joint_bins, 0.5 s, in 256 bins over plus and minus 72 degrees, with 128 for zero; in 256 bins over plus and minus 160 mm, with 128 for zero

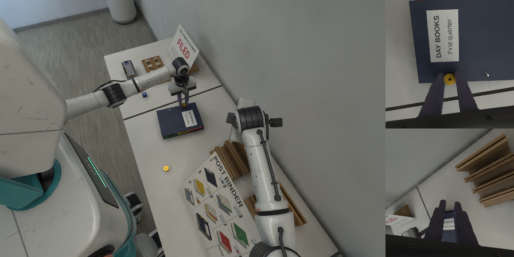R joints 89 33 -80 90 79 -68 -68, 606 -69 282, 42 35 -84, -69 -48 -54, 18. L joints 58 17 -37 47 -140 95 85, 609 265 59, 0 0 -100, -95 32 0, 22. Torso joints 388. Base. Camera 233 -268 887, 33 40 -86, 76 -65 -1

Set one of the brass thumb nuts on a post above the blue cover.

128 128 128 128 128 128 128 35 128 127 127 125 128 125 127 1 128 128 128 128
